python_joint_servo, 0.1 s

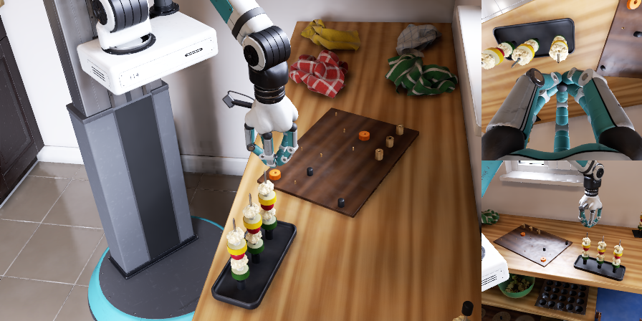R joints -1 34 92 0 54 -57, 639 13 1061, 0 1 -100, 53 85 0, 9, tips 0 -13 146, 13 -4 146, 7 11 146, -6 10 146, -11 -4 146. Torso joints 780. Base. Camera 1431 -606 1797, -67 45 -59, 61 79 -8
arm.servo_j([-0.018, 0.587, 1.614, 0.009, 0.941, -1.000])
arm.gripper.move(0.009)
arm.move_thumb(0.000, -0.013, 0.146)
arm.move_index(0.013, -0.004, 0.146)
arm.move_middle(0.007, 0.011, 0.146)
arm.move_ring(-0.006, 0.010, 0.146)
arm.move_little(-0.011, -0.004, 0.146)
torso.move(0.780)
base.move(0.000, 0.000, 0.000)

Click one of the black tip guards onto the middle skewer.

arm.servo_j([0.063, 0.599, 1.557, 0.003, 0.987, -1.077])
arm.gripper.move(0.000)
arm.move_thumb(0.000, 0.003, 0.137)
arm.move_index(-0.010, 0.003, 0.129)
arm.move_middle(-0.004, -0.011, 0.130)
arm.move_ring(0.006, -0.010, 0.130)
arm.move_little(0.010, 0.005, 0.131)
